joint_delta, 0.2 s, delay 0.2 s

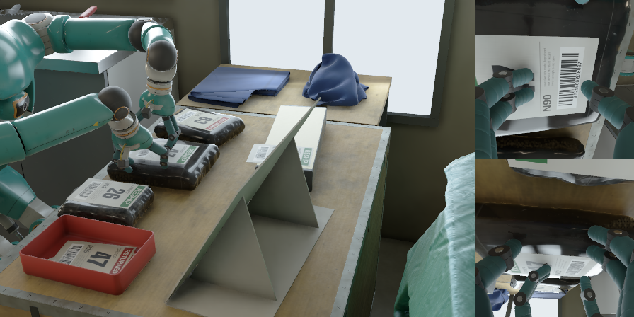R joints 101 64 -56 94 105 -73 -139, 564 -89 65, -2 52 -86, -99 -13 -6, 70, tips 0 -44 145, 12 43 147, -12 42 146. L joints 121 36 -70 72 -80 99 -116, 543 3 73, -19 -1 -98, -98 1 18, 50, tips 0 37 146, 12 -31 145, -12 -30 145. Torso joints 284. Base. Camera 1161 -1232 713, -27 85 -45, 96 29 -3

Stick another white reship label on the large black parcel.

R489493488500482511504505t500498501i500495500m500511501 L493496499523502494525516t500500500i500484502m500483502 T499 B500500500
